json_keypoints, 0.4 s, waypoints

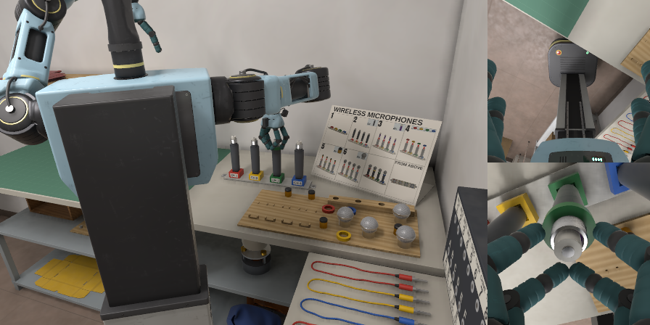R 531 -399 943, -1 1 -100, -76 -64 1, 37, tips 18 -26 131, 19 27 131, -19 8 126, -19 -8 126. L 482 38 1338, 0 0 -100, 0 -100 0, 112, tips 19 66 131, 19 -66 131, -19 -66 131, -19 66 131. Base. Camera -713 -133 1441, 91 -11 -40, -14 -99 -6
{"right": {"points": [532.6, -399.3, 1062.6, 552.6, -380.3, 942.4, 509.3, -416.7, 942.8], "thumb": [18.2, -26.0, 130.6], "index": [18.6, 26.8, 131.0], "middle": [-18.6, 7.8, 126.1], "ring": [-18.6, -7.5, 126.1]}, "left": {"points": [482.6, 37.8, 1458.3, 482.3, -27.9, 1338.2, 482.3, 103.8, 1338.5], "thumb": [18.6, 66.1, 131.0], "index": [18.6, -66.1, 131.0], "middle": [-18.6, -66.1, 131.0], "ring": [-18.6, 66.1, 131.0]}, "base": [0.0, 0.0, 0.000]}

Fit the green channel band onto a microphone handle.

{"right": {"points": [532.7, -399.4, 1062.6, 561.2, -373.1, 942.4, 500.9, -423.8, 942.8], "thumb": [18.2, -37.1, 130.6], "index": [18.6, 36.8, 131.0], "middle": [-18.6, 31.1, 130.3], "ring": [-18.6, -30.9, 130.3]}, "left": {"points": [482.5, 37.9, 1458.3, 482.4, -27.8, 1338.3, 482.3, 103.9, 1338.4]}}
